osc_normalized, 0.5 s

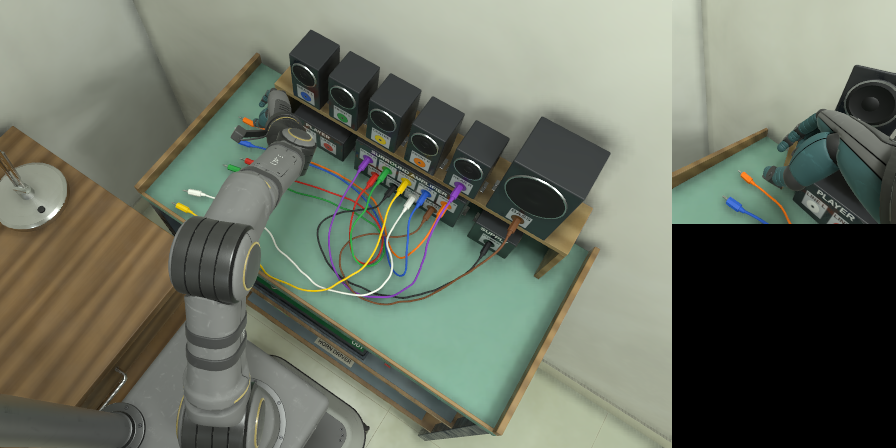R 532 308 160, -3 59 -80, 94 30 19, 13, tips 13 21 104, 13 58 105, 6 36 62. Base. Camera 111 -148 1062, 32 21 -92, 56 -83 0

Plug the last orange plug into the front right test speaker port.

[0.184, 0.342, -0.558, 0.254, 0.278, -0.280, 0.67, 0.000, 0.000, 0.000, 0.000, 0.000, 0.000, 0.000, 0.000, 0.000, 0.000, 0.000, 0.000]
